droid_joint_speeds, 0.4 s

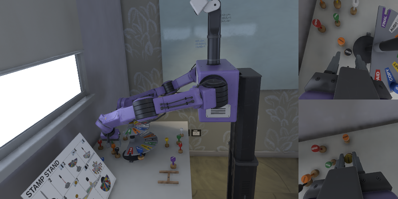R joints 57 27 112 68 -118 -72 62, 685 -171 80, 48 1 -87, 1 -100 0, 26. L joints 86 23 65 65 -37 -56 -50, 597 56 98, 1 -49 -87, -100 -2 0, 49. Torso joints 833. Base. Camera 185 1148 730, 17 -94 -31, -99 -15 -7

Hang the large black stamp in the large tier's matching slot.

[0.02, 0.53, 0.11, 1.14, 0.39, -0.71, 0.61, 0.83, 0.00, 0.00, 0.00, -0.01, 0.00, 0.00, 0.00, 0.48, 0.000, 0.000, 0.000, 0.000]
